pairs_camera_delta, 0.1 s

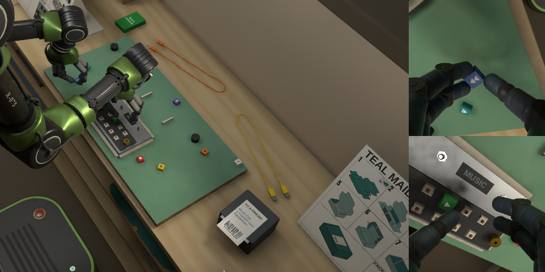R -232 -62 1420, 1 61 79, 98 16 -13, 34, tips 0 -27 146, 12 24 147, -12 24 146. L -396 -177 1509, 13 52 85, -99 12 8, 12, tips 0 16 145, 12 -13 147, -12 -13 147. Base. Camera 1215, 10 -59 -80

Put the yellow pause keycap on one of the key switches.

R: position x=+35 y=+35 z=-22 rotation rx=-0.8 ry=+7.3 rz=+13.2 grip=-1 thumb thumb_x=+0 thumb_y=+1 thumb_z=+0 index index_x=+0 index_y=+0 index_z=+0 middle middle_x=+0 middle_y=+0 middle_z=+0 | L: position x=+38 y=+24 z=-31 rotation rx=-4.1 ry=-15.8 rz=-30.1 grip=-12 thumb thumb_x=+0 thumb_y=-4 thumb_z=-2 index index_x=+0 index_y=+3 index_z=-1 middle middle_x=+0 middle_y=+3 middle_z=-1 | base forward=+0 left=+0 turn_left=+0.0
